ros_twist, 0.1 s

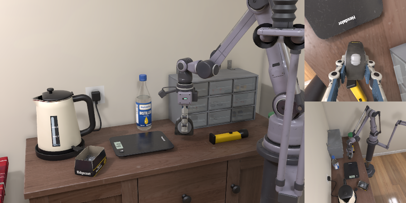R 373 -113 68, 0 0 -100, 35 -94 0, 31. Camera -49 1014 559, 42 -85 -31, -90 -44 -2

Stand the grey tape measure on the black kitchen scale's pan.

twist: {linear: {x: 0.165, y: 0.136, z: 0.064}, angular: {x: 0.02, y: -0.02, z: -0.43}}
gripper: {position: 0.023}
